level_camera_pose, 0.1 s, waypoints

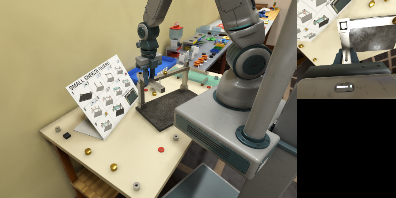R -6 405 753, -1 100 1, 82 0 57, 23. Base. Camera 630, -1 56 83, 100 2 0
R499601438499600501582500557023 B500500500

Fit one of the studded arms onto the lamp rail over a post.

R499606438499600499582501557000
